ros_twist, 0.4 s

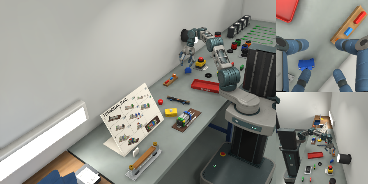R -212 -623 955, 14 -16 -98, -13 -98 14, 76, tips 0 -47 157, 48 0 157, 0 47 157, -47 0 157. Base. Camera 1477 391 2015, -60 -57 -56, -64 76 -9

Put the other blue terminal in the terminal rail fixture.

twist: {linear: {x: 0.000, y: 0.000, z: 0.000}, angular: {x: 0.00, y: 0.00, z: 0.00}}
gripper: {position: 0.076}
thumb: {thumb_x: 0.000, thumb_y: 0.000, thumb_z: 0.000}
index: {index_x: 0.000, index_y: 0.000, index_z: 0.000}
middle: {middle_x: 0.000, middle_y: 0.000, middle_z: 0.000}
ring: {ring_x: 0.000, ring_y: 0.000, ring_z: 0.000}
cmd_vel: {linear: {x: -0.202, y: -0.001}, angular: {z: 0.015}}
